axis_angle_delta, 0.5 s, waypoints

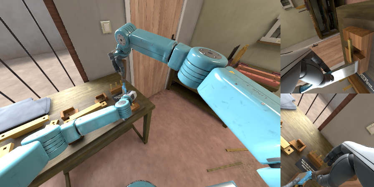R 643 29 295, 0 -8 -100, 85 52 -4, 38, tips 15 20 124, 22 73 125, 4 74 125. L 627 16 135, 80 45 -40, -49 87 -1, 0, tips 14 -40 124, 17 -55 125, 7 -45 63. Base. Head -9 43. Camera 147 -13 576, 72 -11 -68, -15 -99 0

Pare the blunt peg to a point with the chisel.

right position: 0.4 -0.6 -0.1; rotation: 0.87 0.42 0.27 2.5; thumb: 0.0 -0.1 0.0; index: 0.0 0.0 0.0; middle: 0.0 0.1 0.0
left position: 0.0 0.1 -0.5; rotation: 0.16 0.97 0.17 0.5; thumb: 0.6 -2.2 -0.9; index: 0.3 2.1 -1.0; middle: 0.0 0.0 0.0
base: 0.0 0.0 0.0
